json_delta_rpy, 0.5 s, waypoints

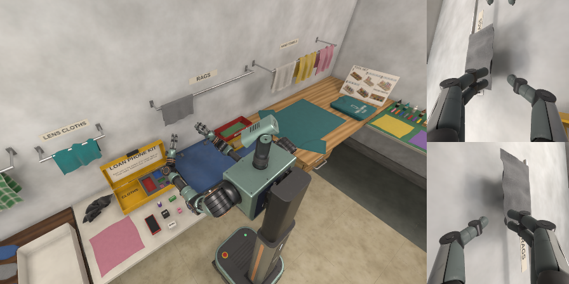R 699 -129 1092, 76 35 54, -59 5 80, 32, tips 0 -25 145, 12 24 146, -12 24 146. L 716 62 1092, 60 -63 48, 59 -5 -81, 32, tips 0 25 145, 12 -24 146, -12 -24 146. Base. Camera -301 562 2072, 56 -47 -69, -66 -75 -3

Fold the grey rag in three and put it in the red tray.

{"right": {"position": {"x": 50.5, "y": -1.8, "z": 55.6}, "rotation": {"roll": -0.5, "pitch": -2.9, "yaw": -0.3}, "thumb": {"thumb_x": 0.0, "thumb_y": -0.2, "thumb_z": 0.0}, "index": {"index_x": 0.0, "index_y": 0.0, "index_z": 0.2}, "middle": {"middle_x": 0.0, "middle_y": -0.2, "middle_z": 0.4}}, "left": {"position": {"x": 52.6, "y": -1.8, "z": 48.3}, "rotation": {"roll": -0.1, "pitch": -2.9, "yaw": -0.1}, "grip": 0.26, "thumb": {"thumb_x": 0.0, "thumb_y": 0.7, "thumb_z": 0.0}, "index": {"index_x": 0.0, "index_y": 0.0, "index_z": 0.1}, "middle": {"middle_x": 0.0, "middle_y": -0.3, "middle_z": -0.1}}}
